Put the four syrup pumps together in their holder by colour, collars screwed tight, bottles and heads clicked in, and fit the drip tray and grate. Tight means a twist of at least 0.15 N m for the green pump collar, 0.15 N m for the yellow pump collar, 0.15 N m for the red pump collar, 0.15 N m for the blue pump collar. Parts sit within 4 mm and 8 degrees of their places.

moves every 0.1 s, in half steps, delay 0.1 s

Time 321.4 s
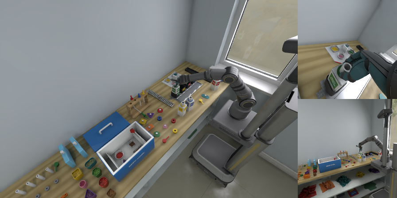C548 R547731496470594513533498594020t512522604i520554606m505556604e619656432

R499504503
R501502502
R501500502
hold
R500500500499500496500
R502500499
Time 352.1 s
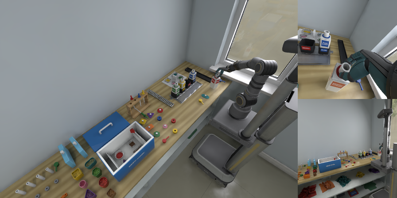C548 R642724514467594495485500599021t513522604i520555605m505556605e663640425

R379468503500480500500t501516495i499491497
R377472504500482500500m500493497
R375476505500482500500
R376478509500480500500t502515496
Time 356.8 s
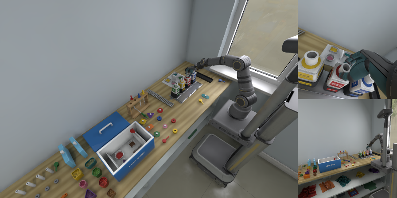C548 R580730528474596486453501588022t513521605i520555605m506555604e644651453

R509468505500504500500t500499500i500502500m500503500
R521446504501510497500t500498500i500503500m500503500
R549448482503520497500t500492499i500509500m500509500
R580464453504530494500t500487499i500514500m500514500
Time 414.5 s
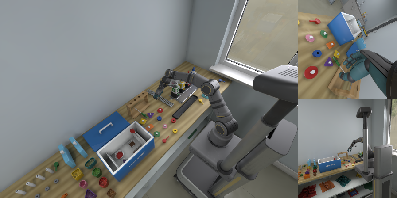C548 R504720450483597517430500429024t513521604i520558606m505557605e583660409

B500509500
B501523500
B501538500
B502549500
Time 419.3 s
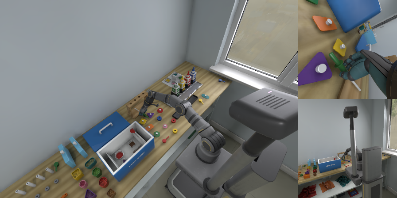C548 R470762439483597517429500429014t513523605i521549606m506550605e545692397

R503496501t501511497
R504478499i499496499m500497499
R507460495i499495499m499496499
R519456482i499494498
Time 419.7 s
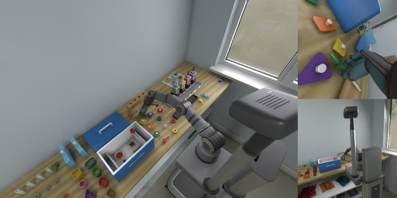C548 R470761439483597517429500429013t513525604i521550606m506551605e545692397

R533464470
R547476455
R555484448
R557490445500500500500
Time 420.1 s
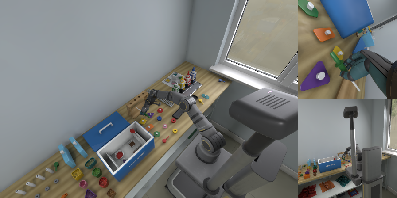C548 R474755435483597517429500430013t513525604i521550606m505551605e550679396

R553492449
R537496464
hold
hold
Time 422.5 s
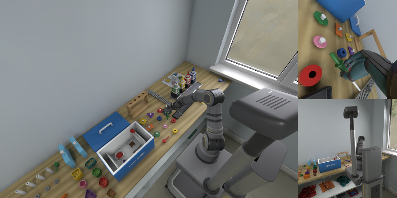C548 R522756433501598520400500505013t512525604i521549606m505551605e577652381

R500522500
R500522500
R500524500
R498522501
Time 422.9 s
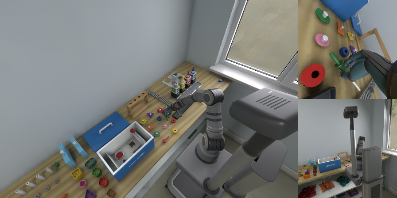C548 R522760433501598520400500505013t512525604i521549606m505551605e578654384

R500516500
hold
hold
hold
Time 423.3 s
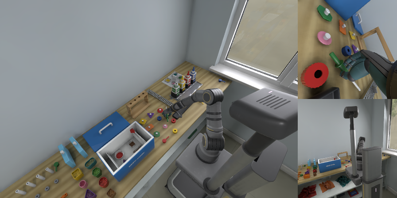C548 R522762433501598520400500505013t512525604i521549606m505551605e579655386

Rt501506499i499496499m500497499
R498502501t500502500i500499500m500499500
R498500501t500499500i500501500m500501500
Ri500502500m500502500
Rt500498500i500502500m500502500
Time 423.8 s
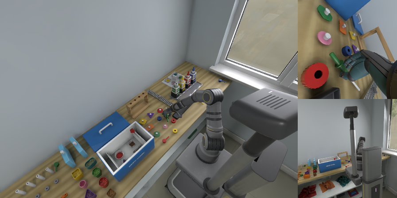C548 R522762433501598520400500505015t512523605i521550606m505552605e579656386

Rt500498500i500503500m500503500
R501498502501500502500t500495500i500507500m500506500
R500494500t500497500i500507500
R500470496500500500500
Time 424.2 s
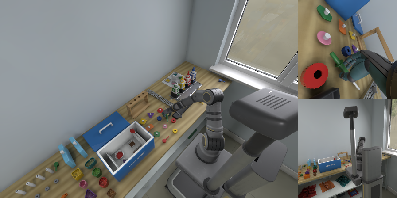C548 R522762433501598520400500505023t512520605i521555606m505556605e579656386

R498444484501498497500
R487434458510494483500i499501500
R476442430518492469500
R469468424523492465500
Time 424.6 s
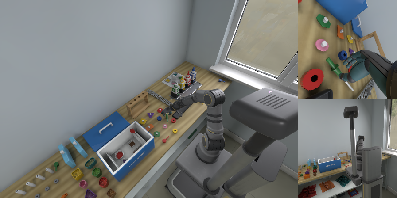C548 R521754429505597523400505503027t512519605i520559606m505559605e577650379

R471490434519494473500
R482502460513496484500
hold
hold
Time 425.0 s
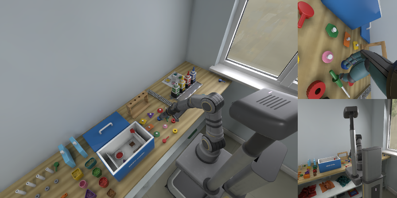C548 R517751418519592534402520500027t512519605i520559606m505559605e570645366

hold
hold
R513516506498498501500t501502500i500498500m500499500
R524534512t501507499i500496499m500497499
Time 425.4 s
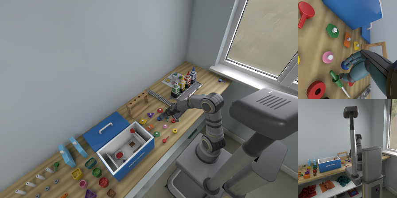C548 R517751418519592534402521500027t512519605i520559606m505559605e569644365

R526542516498496501500t501502500i500498500m500499500
R519540516t501505499i500497499m500497499
R512536514t500499500i501500500m500499500
R510532513
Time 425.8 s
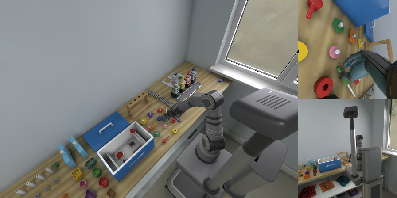C548 R521758420518592534402520498019t513524604i520556605m505556605e572647372

R506522509i500501500
R502510506
hold
hold
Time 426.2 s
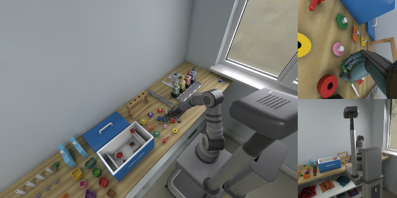C548 R522762422518592534402520498021t513522604i520556605m505556605e575650378

hold
Rt500504500i500496500m500496500
hold
Rt500504500i500496500m500496500
Rt500503500i500496500m500496500
Rt500503500i500496500m500496500
Rt500503500i500496500m500496500
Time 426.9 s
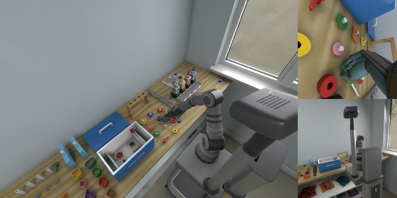C548 R522762422518592534402520498013t513527604i520552605m505551605e575650378

Rt500502500i500495500m501500500
Rt500499500i500495500m500501500
Rt500502499i500499499m500498499
Rt501508498i499499499m500496499
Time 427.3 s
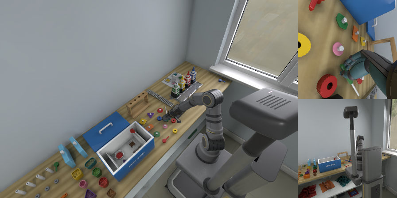C548 R522762422518592534402520498010t513527605i520548606m506550605e575650378

Rt501511497i499499498m500495498
Rt501509498i499498499
R500490500i499496499
R500468500
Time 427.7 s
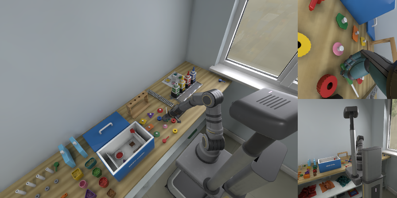C548 R522762422518592534402520498008t513529604i520549605m506549605e575650378

R500460500
hold
R501488502
hold
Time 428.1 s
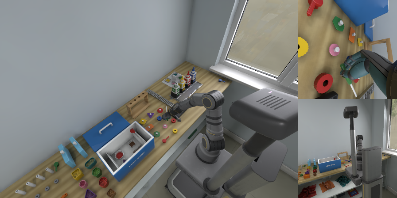C548 R522757422518592534402520498008t513528604i520548605m506549605e573647372

hold
hold
R503472512489512500500
R506444526479524502500
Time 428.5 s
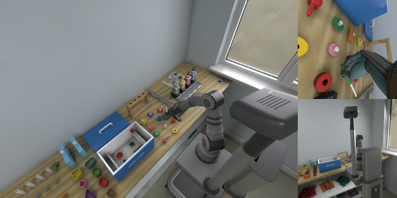C548 R522756422518592533402520498008t513528604i520548605m506549605e573647372

R513420549469536504500
R524412570462544507500
R531412587459548510500
R535414592458550513500
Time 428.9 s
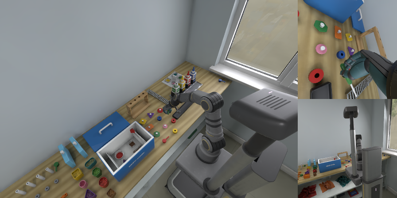C548 R525743430520597511403518516008t513528604i520548605m506549605e570645368

R535416592461552516500
R535416592463552519500
R534418590464552523500
R536418589465550527500
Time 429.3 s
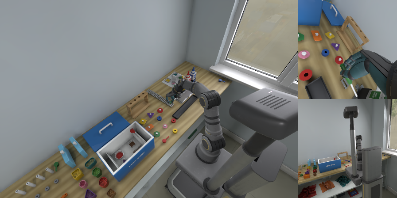C548 R530728445509598482410516542008t513528604i520548605m506549605e570648374

R536420589469550530500
R538420588471550531500
R537420586474552532500
R536420585477552535500
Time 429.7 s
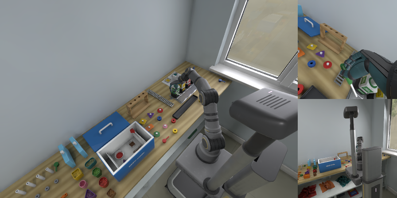C548 R536713460483592464425511565008t513528604i520548605m506549605e573654384

R537422582480552536500
R536422580481552538500
R536422580483552539500
R535422581488552539500
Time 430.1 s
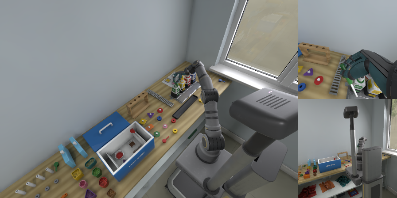C548 R542699475453580463447507584008t513528604i520548605m506549605e578661392

R534424579490552540500
R532428575492552540500
R532442569495552541500
R526460561497550540500
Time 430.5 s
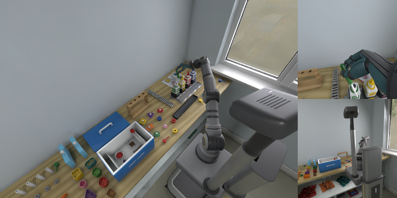C548 R547685489426563478474503597008t513528604i520548605m506549605e583667397

R518492540500542532500
R508520520501530523500
R502526506501518513500
hold
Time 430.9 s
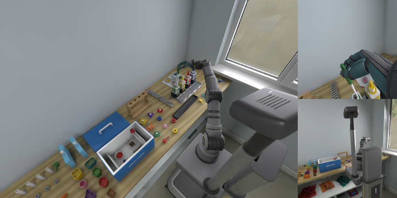C548 R550684496412548497497501600008t513528604i520548605m506549605e584663394

hold
hold
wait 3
R497502499t499507498i500497499
hold
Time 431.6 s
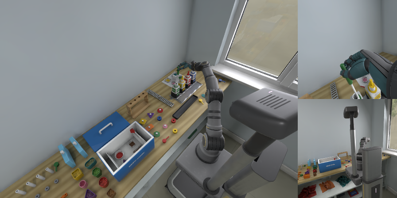C548 R550685496412547499500501600008t513528604i520548605m506549605e584662393

hold
hold
hold
R497500499500500504500
R497502497499500509500
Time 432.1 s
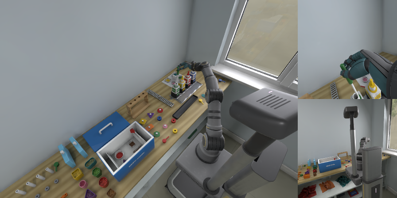C548 R549686496412547499499501600008t513528604i520548605m506549605e584662392

R497502497499500509500
R499504498
R499506498
R500510500
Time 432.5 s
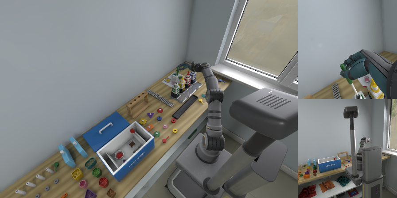C548 R549686496410543499499501600008t513528604i520548605m506549605e585662392

R498516501
R500526500
R500544500t501508498m499496499
R500562500
